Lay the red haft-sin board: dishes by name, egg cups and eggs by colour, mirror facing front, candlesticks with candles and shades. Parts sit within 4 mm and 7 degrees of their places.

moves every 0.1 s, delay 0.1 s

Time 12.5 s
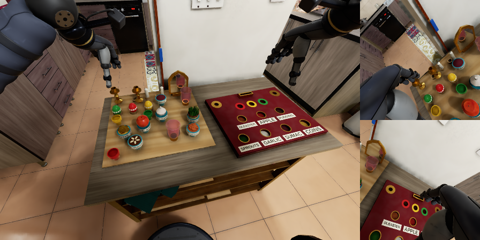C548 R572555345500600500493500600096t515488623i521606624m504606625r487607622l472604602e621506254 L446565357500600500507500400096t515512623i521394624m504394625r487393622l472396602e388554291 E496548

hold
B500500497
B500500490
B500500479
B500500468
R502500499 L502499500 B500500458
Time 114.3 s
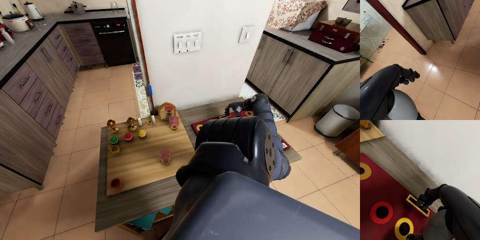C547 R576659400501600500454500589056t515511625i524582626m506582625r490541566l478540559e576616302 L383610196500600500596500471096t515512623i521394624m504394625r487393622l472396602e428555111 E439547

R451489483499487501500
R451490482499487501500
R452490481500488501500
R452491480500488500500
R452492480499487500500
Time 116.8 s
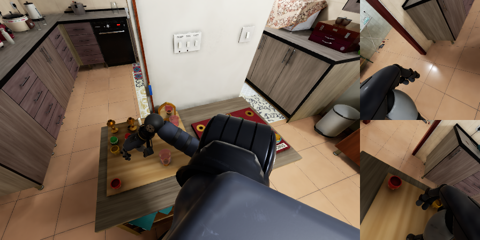C547 R449652330501600501401501488056t515511625i524582626m506582625r490540566l478540559e541632308 L383610196500600500596500471096t515512623i521394624m504394625r487393622l472396602e428555110 E439547

R463515466499488501500e470506495
R466519468500489500500e473505493
R470523471500490500500e477504491
R480524480500493501500e487503492
R491521490500497501500e496503494
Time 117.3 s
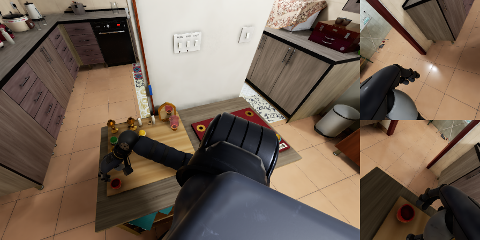C547 R430662311501600500406501466056t515511625i524582626m506582625r490540566l478540559e525635306 L384611196500600500596500471096t515512623i521394624m504394625r487393622l472396602e429555111 E439547

R498512496
hold
hold
hold
R500507501
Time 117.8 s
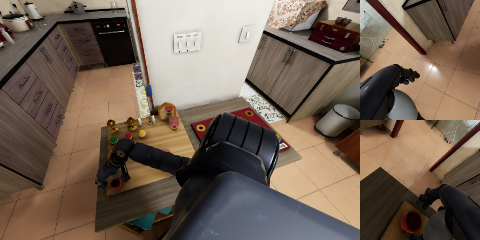C547 R427667309500600500407500464056t515511625i524582626m506582625r490540566l478540559e524635304 L383610196500600500596500471096t515512623i521394624m504394625r487393622l472396602e428555110 E439547

R500513501
R500515500
R500513500
R500507500
hold
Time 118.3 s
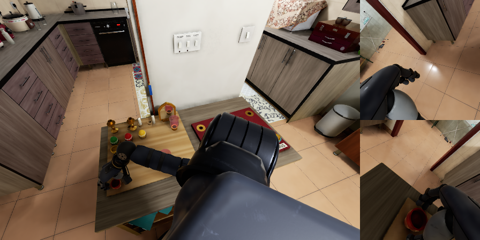C547 R427673309500600500407500464056t515511625i524582626m506582625r490540566l478540559e525636303 L383610196500600500596500471096t515512623i521394624m504394625r487393622l472396602e428555110 E439547

R500500500
hold
Rt500504500i500496500m500496500
Rt500512500i500488500m500488500
Ri500488500m500488500
Rt500510500i500494500m500495500
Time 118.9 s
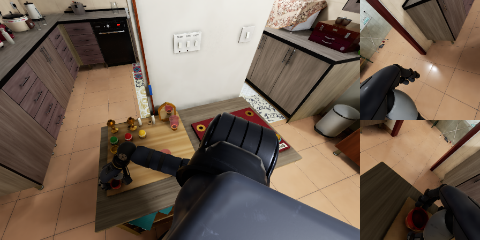C547 R427674309500600500407500464042t515518625i524575626m506575625r490540566l478540559e525636303 L383610196500600500596500471096t515512623i521394624m504394625r487393622l472396602e429555110 E439547

Rt500500499
Rt501507499i499496499m500497499r500500499l501500499
Rt501513497i499493498m500493497r500500497l501500497
Rt502517496i499491498m500491497
R500498500r500500497
R500489500t501518496i499491498m500491498r500500497l500500498
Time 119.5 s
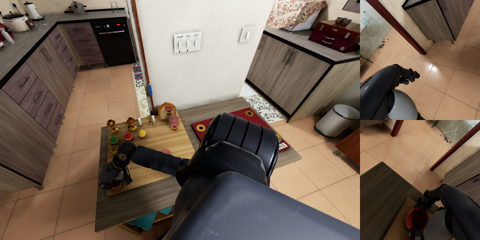C547 R427674309500600500407500464036t515520624i524571625m506572625r490540563l479540557e525636303 L384610196500600500596500471096t515512623i521394624m504394625r487393622l472396602e429555110 E439547

R502478503l500500498
R508471514500503500500r500500497l500501498
R516470527500507500500r500500497l501501498
R522475536499510500500e515495510
R526482540499511500500r500501498l500501498e518495508
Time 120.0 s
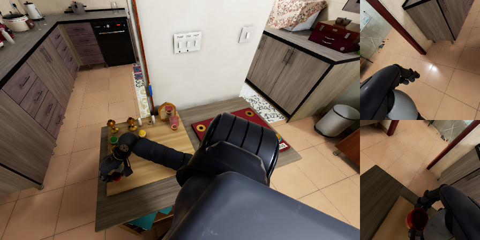C547 R431662315500600501405500469036t515521624i524571625m507572625r490540559l479540554e527634307 L384610196500600500596500471096t515512623i521394624m504394625r487393622l472396602e429555111 E439547

R529486541500512500500e521495508
R530489541500513499500
R531491540500513499500r500501498l500501499
R533493540501513500500
R535495539501513500500e523494501
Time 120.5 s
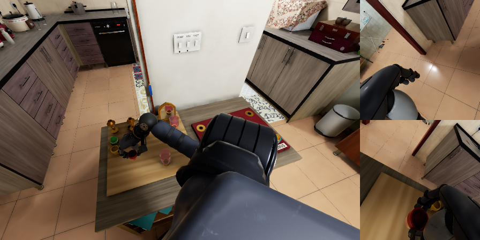C547 R447654337500600499400500492036t515521624i524571625m507572625r490541557l478542552e539631312 L384610196500600500596500471096t515512623i521394624m504394625r487393622l472396602e429555111 E439547

R536495538500513500500r499502499e520495499
R537496536500513500500e520494498
R538496534500513499500e520494497
R540497533500513499500
R541498532500514500500
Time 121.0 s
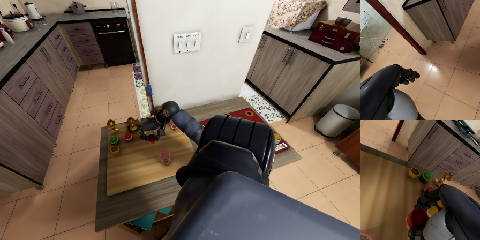C547 R467652358500600500401500517036t515521624i524571625m507572625r490543556l478542551e551628311 L383610196500600500596500471096t515512623i521394624m504394625r487393622l472396602e429555110 E439547

R543499530500514500500
R544499528501514499500
R544499526501514499500
R545500524500513499500e512497491
R547501523500513500500
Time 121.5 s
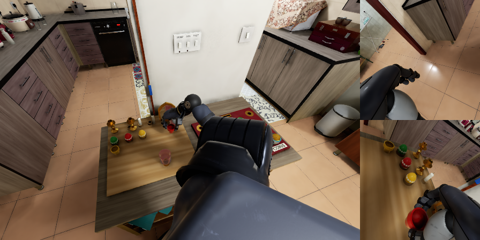C547 R491651375500600500410500543036t515521624i524571625m507572625r490543556l478542551e561625307 L383610196500600500596500471096t515512623i521394624m504394625r487393622l472396602e428555110 E439547

R547502521500514500500
R548502519500514499500
R549502517500513499500
R550503515500513500500
R550504514501513500500
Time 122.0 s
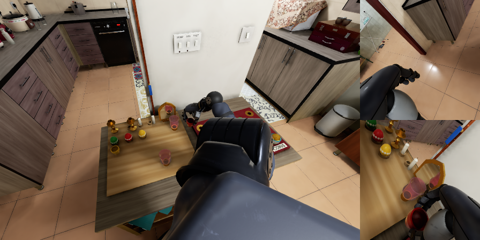C547 R518652386500600500423500564036t515521624i524571625m507572625r490543556l478542551e567623302 L383610196500600500596500471096t515512623i521394624m504394625r487393622l472396602e428555110 E439547

R550506512501513499500
R550507510500513499500
R550509508500512500500
R550512507500512499500
R547517505500512499500
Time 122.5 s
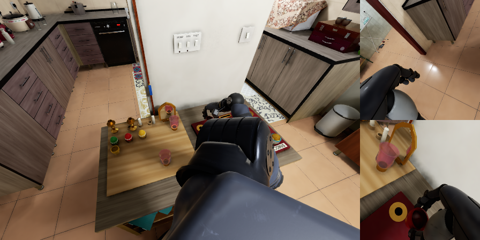C547 R546656392499600500441500581036t515521624i524571625m507572625r490543556l478542551e572621297 L383610196500600500596500471096t515512623i521394624m504394625r487393622l472396602e428555110 E439547

R542521503500510500500e499502495
R529522502500507500500
R515520501
R505512500500501499500
hold
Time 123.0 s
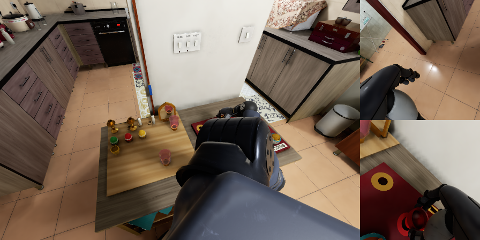C547 R565666394499600500455500589036t515521624i524571625m507572625r490543556l478542551e572621295 L383610196500600500596500471096t515512623i521394624m504394625r487393622l472396602e428555110 E439547

hold
R500499500
R500500500
R499503501
R498507501
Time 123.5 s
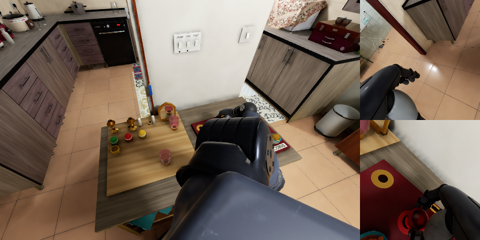C547 R565667394500600500455500589036t515521624i524571625m507572625r490543556l478542551e572621295 L383610196500600500596500471096t515512623i521394624m504394625r487393622l472396602e428555111 E439547

R499508500
R500508500
R500508500
R500508500
hold
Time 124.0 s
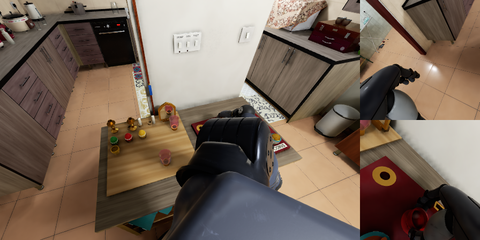C547 R565672394500600500455500589036t515521624i524571625m507572625r490543556l478542551e570622296 L383610196500600500596500471096t515512623i521394624m504394625r487393622l472396602e428555110 E439547

hold
hold
Rt500509499i500496500m500495499
Rt500501500i500499500m500499500
Rt500499500i500502500m500501500
Rt500498500i500503500m500503500
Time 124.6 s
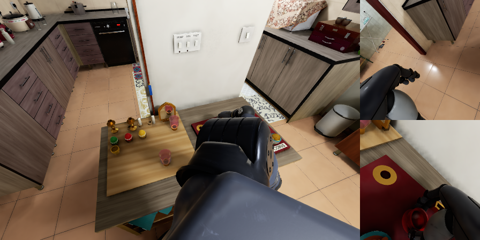C547 R565673394500600500455500589038t515519625i524572626m507572626r490543556l478542551e570623296 L383610196500600500596500471096t515512623i521394624m504394625r487393622l472396602e428555110 E439547

Rt500497500i500504500m500504500
Rt500492500i500508500m500508500r500499502l500499501
Rt500493500i500508500m500508500r501496503l501497503
Rr500499505l500498503
Rr500499503l501498505
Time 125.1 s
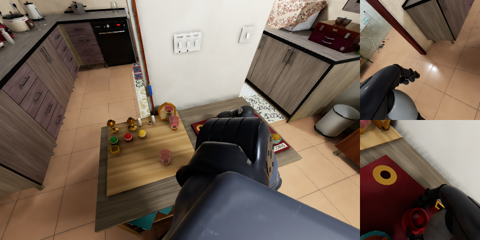C547 R565673394500600500455500589054t515512624i524581626m507581626r490541558l478540553e570623296 L383610196500600500596500471096t515512623i521394624m504394625r487393622l472396602e428555111 E439547

Rr500501505
R497495499r500499505l501499504
R491485497500499500500r500499505l500500502
R480477494500496500500r500500502l500500502
R466474491500493500500r500500501
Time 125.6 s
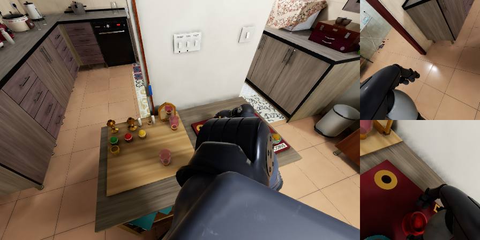C547 R562668393500600500454500589057t515511624i524582626m507583626r490540565l479539559e570622295 L383610196500600500596500471096t515512623i521394624m504394625r487393622l472396602e428555110 E439547

R456476488500492500500
R452479487500492500500
R450482487500491500500
R449485487500490501500e490506503
R449487487499491501500
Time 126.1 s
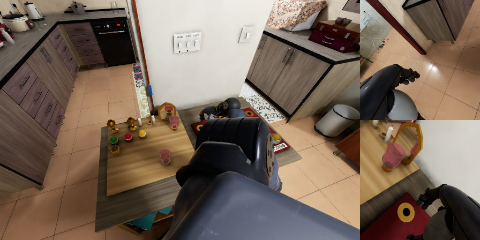C547 R537656387501600500440500580057t515511624i524582626m507583626r490540566l479539559e570623293 L384610196500600500596500471096t515512623i521394624m504394625r487393622l472396602e428555111 E439547

R449489487499491500500
R449490486500490500500
R449491486500490501500
R448492486500491501500
R448493487500491500500
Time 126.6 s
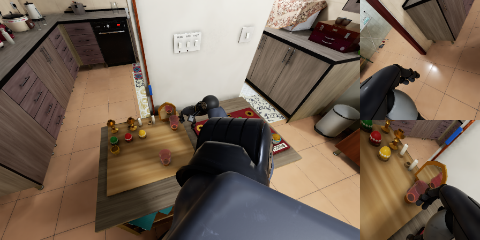C547 R508651379500600500427500568057t515511624i524582626m507583626r490540566l479539559e563626297 L383610196500600500596500471096t515512623i521394624m504394625r487393622l472396602e428555111 E439547

R448495487500490500500
R448497486500490501500e477506515
R448499486499491501500e474507514
R448500486500491500500e473505515
R448502486500490500500e472504514
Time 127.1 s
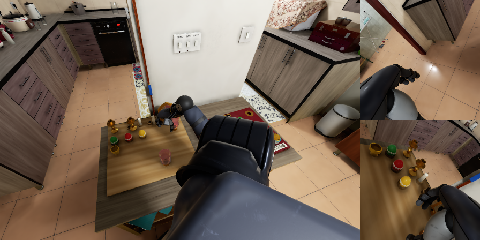C547 R479649371500600500416500554057t515511624i524582626m507583626r490540566l479539559e552629306 L384610196500600500596500471096t515512623i521394624m504394625r487393622l472396602e428555111 E439547

R448503486500490501500
R448504486500491501500
R448506486500491500500
R449508486500491500500
R449509486500491501500
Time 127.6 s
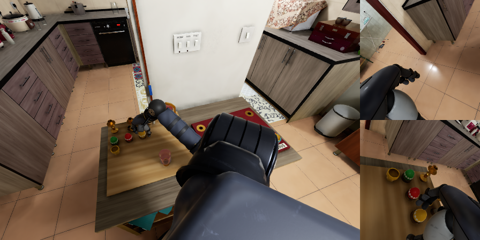C547 R450652363501600500407501537057t515511624i524582626m507583626r490540566l479539559e535631313 L383611196500600500596500471096t515512623i521394624m504394625r487393622l472396602e428555110 E439547

R449511487500490501500
R450513487500490501500
R451516487500491501500
R453521487500492501500e464498496
R463523489500494501500
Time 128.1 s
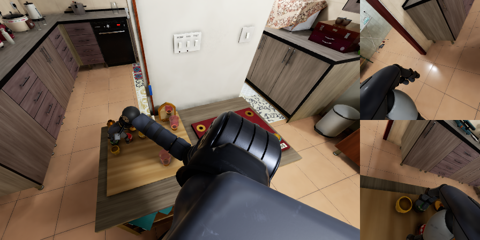C547 R422659356500600500402501520057t515511624i524582626m507583626r490540566l479539559e515630317 L384611196500600500596500471096t515512623i521394624m504394625r487393622l472396602e428555110 E439547

R477522493500496501500
R490516497
R497507499
R500502500500500500500
hold
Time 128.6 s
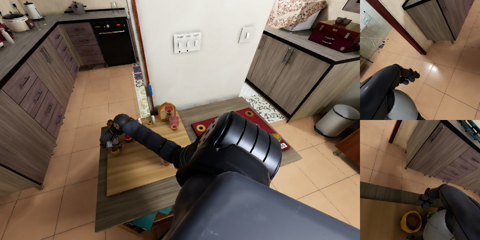C547 R412667353500600500401500515057t515511624i524582626m507583626r490540566l479539559e506629315 L383610196500600500596500471096t515512623i521394624m504394625r487393622l472396602e428555110 E439547

hold
R501507501
R501513501
R501514500
R500512499
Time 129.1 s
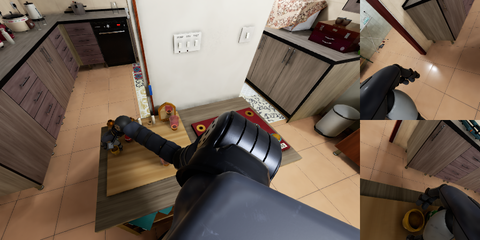C547 R413671354500600500401500515057t515511624i524582626m507583626r490540566l479539559e506630315 L383610196500600500596500471096t515512623i521394624m504394625r487393622l472396602e428555111 E439547

R500508499
hold
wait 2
Rt500508500i499491500m500491500
Rt500512500i499488500m500488500
Rt500512500i500488500m500487500
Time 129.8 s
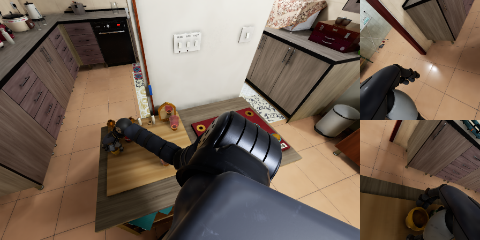C547 R413674353500600500401500515054t515512624i524580626m507581626r490540566l479539559e506630314 L383610196500600500596500471096t515512623i521394624m504394625r487393622l472396602e428555110 E439547

Rt500505500i500494500m500494500
Rt501502499i500498499m500498499
Rt501509498i499496499m499496498r500500498l500500498
Rt502516496i499493498m499494497r500500497l501500497
Rt501518496m499493497
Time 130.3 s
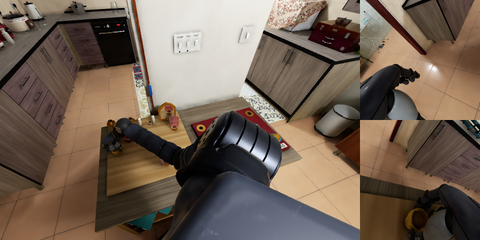C547 R413674353500600500401500515038t515519624i524571625m507572625r490540566l478539559e506630314 L384610196500600500596500471096t515512623i521394624m504394625r487393622l472396602e428555111 E439547

R500493500t501518496i499491498m500491497r500500497l501501497
R501482500m500491498r500500497
R509473503500503500500t501517497l500501498
R524469507500507500500r500500497l500500498
R538471511500511500500
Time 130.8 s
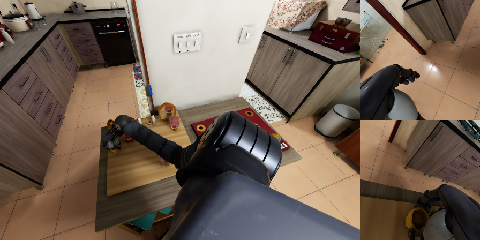C547 R414667354500600500401500517036t515520624i524571625m506571625r490540561l479540555e507630315 L384611196500600500596500471096t515512623i521394624m504394625r487393622l472396602e429555110 E439547

R546478513500513500500i499491498r500501497l500501498
R549484514500514500500e533506492
R550488514500515500500e532505489
R551491514500515499500t500517496r499501499l500501499e532504489
R551494514500515499500
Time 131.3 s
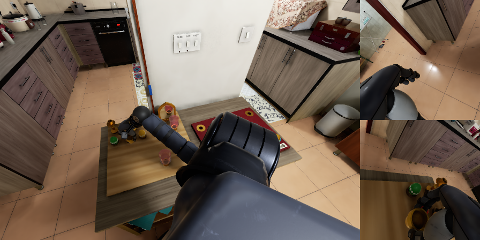C547 R439655361499600500409499540036t515520624i524571625m506571625r490541558l479541552e525633312 L383610196500600500596500471096t515512623i521394624m504394625r487393622l472396602e428555110 E439547

R552495514499516499500
R552496515499516500500r500501499l500500499
R551496515500515500500
R551497514500515499500
R552497514500515499500
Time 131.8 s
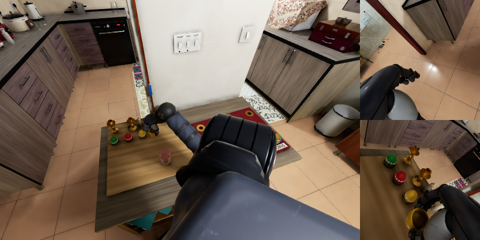C547 R467652369499600500424499565036t514520624i524571625m506571625r490542556l478542551e542633305 L383610196500600500596500471096t515512623i521394624m504394625r487393622l472396602e428555110 E439547

R552497514500515499500
R551498514500515499500
R551499514500516500500
R551499514500516500500
R551500514500515499500
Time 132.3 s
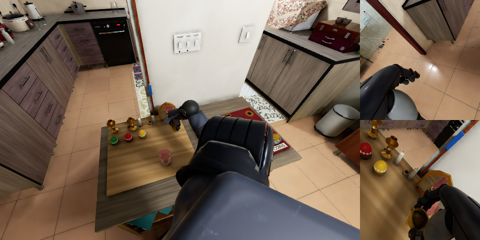C547 R496651377499600500447500585036t514520624i524571625m506571625r490542556l478542551e553631297 L383610196500600500596500471096t515512623i521394624m504394625r487393622l472396602e428555110 E439547

R552501514500515499500
R552501514500515499500
R551502515500515499500
R551503514500516500500
R551503514501516500500
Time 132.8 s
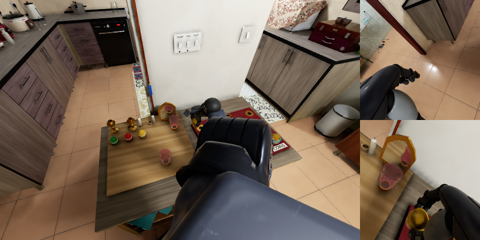C547 R525651385500600500474500596036t514520624i524571625m506571625r490542556l478542551e560629292 L383610196500600500596500471096t515512623i521394624m504394625r487393622l472396602e428555110 E439547

R551503514501515499500
R551504514500515499500
R551505514500515500500
R551507515500515500500
R551509515500515499500
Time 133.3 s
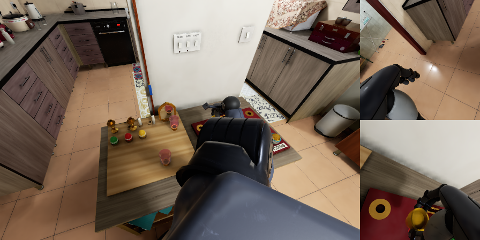C547 R554654392499600500503500600036t514520624i524571625m506571625r490542556l478542551e563628292 L383610196500600500596500471096t515512623i521394624m504394625r487393622l472396602e428555111 E439547

R548514513500515499500
R545520512500514499500
R536523510501511499500
R521523506501506499500
R509517503500503499500
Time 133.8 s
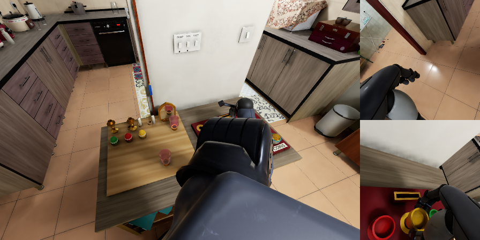C547 R579663399500600500529500596036t514520624i524571625m506571625r490542556l478542551e564626297 L383610196500600500596500471096t515512623i521394624m504394625r487393622l472396602e428555110 E439547

hold
R499501500
hold
Rt502517496r500501499
hold
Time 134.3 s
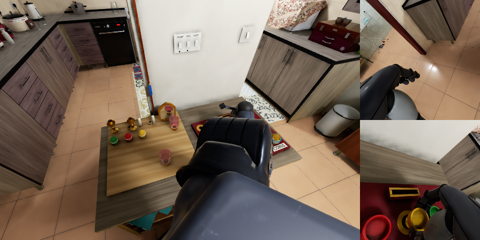C547 R581667400500600500532500595036t514520624i524571625m506571625r490542556l478542551e563626298 L384610196500600500596500471096t515512623i521394624m504394625r487393622l472396602e429555110 E439547

hold
R499503501
R498506502
R498508501
R500508500
